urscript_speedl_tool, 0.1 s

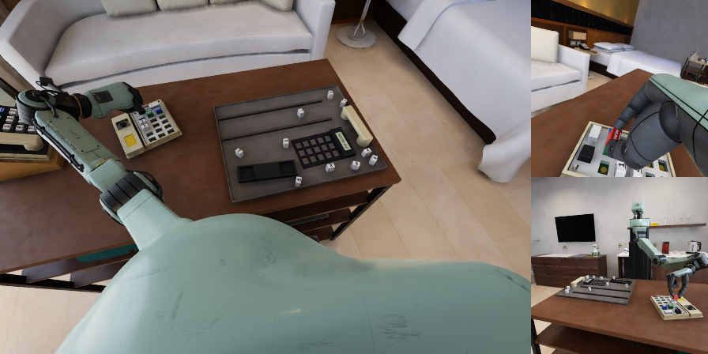R -448 553 598, 2 86 50, 86 -27 43, 7, tips 20 38 148, 21 74 150, 9 54 76, -13 51 68. Base. Head -20 60. Camera 1447, 0 87 49, 100 0 0

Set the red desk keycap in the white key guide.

speedl(in_tool([-0.039, -0.066, 0.080, 0.01, 0.00, -0.04]), a=5)
rq_move(255)
set_thumb([0.000, 0.000, 0.000])
set_index([0.000, 0.000, 0.000])
set_middle([0.000, 0.000, 0.000])
set_ring([0.000, 0.000, 0.000])
set_base([0.000, 0.000, 0.00])
set_head([0.00, 0.00])
